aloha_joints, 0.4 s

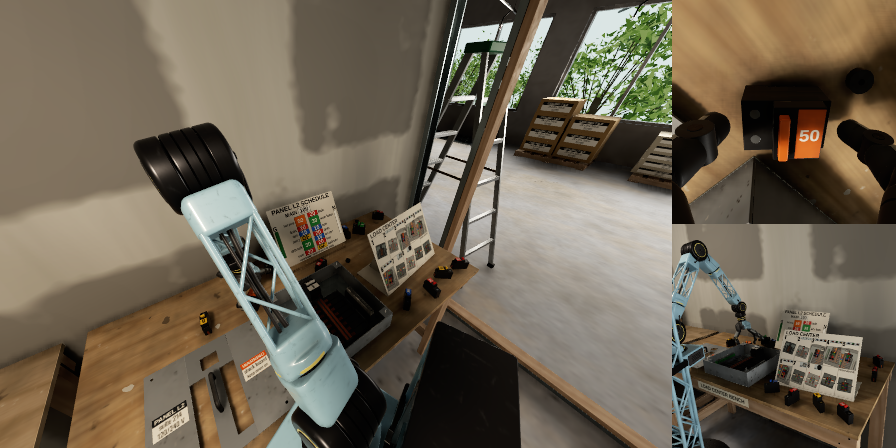R joints 6 32 -15 119 7 27 39, 606 -198 59, 4 -10 -99, 45 -89 10, 94, tips 0 -59 176, 30 124 157, 0 58 178, -30 124 157. Torso joints 525. Base. Camera -12 129 835, 44 -70 -56, -84 -53 0
[0.096, 0.553, -0.258, 2.076, 0.124, 0.464, 0.684, 0.62, 0.000, -0.059, 0.176, 0.030, 0.124, 0.157, 0.000, 0.058, 0.178, -0.030, 0.124, 0.157, 0.525, 0.000, 0.000, 0.000]

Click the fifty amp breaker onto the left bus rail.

[0.106, 0.580, -0.248, 2.076, 0.134, 0.434, 0.676, 0.57, 0.000, -0.056, 0.176, 0.030, 0.124, 0.158, 0.000, 0.054, 0.178, -0.030, 0.124, 0.157, 0.525, 0.000, 0.000, 0.000]
